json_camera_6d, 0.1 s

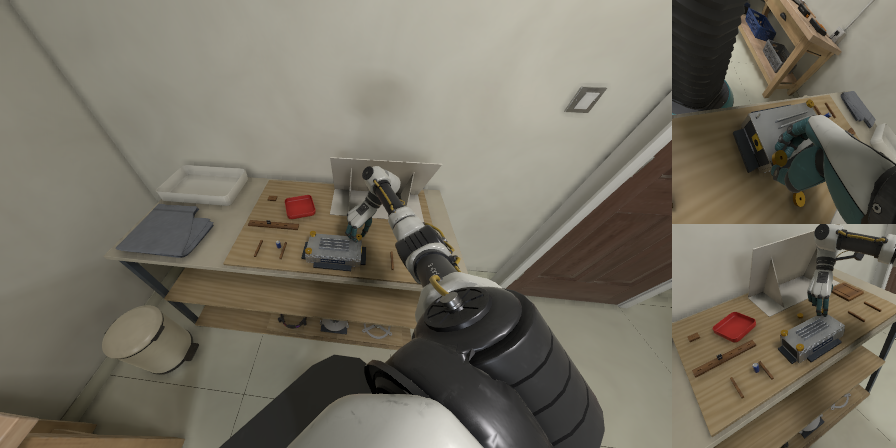R 86 45 846, 0 70 72, -87 35 -34, 19, tips 16 29 124, 25 64 125, 5 63 125, -10 43 56, -22 42 51. Base. Head -39 45. Camera 719, 0 -70 -72
{"arm": {"position": [0.086, 0.045, 0.846], "rotation": [0.494, 0.626, -0.604, -0.870, 0.354, -0.344], "gripper": 0.019, "thumb": [0.016, 0.029, 0.124], "index": [0.025, 0.064, 0.125], "middle": [0.005, 0.063, 0.125], "ring": [-0.010, 0.043, 0.056], "little": [-0.022, 0.042, 0.051]}, "base": [0.000, 0.000, 0.000], "head": [-0.681, 0.792]}

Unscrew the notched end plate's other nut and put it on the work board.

{"arm": {"position": [0.088, 0.046, 0.845], "rotation": [0.115, 0.712, -0.693, -0.993, 0.086, -0.077], "gripper": 0.031, "thumb": [0.015, 0.024, 0.124], "index": [0.024, 0.070, 0.125], "middle": [0.006, 0.070, 0.125], "ring": [-0.010, 0.041, 0.058], "little": [-0.021, 0.040, 0.053]}, "base": [0.000, 0.000, -0.001], "head": [-0.680, 0.792]}
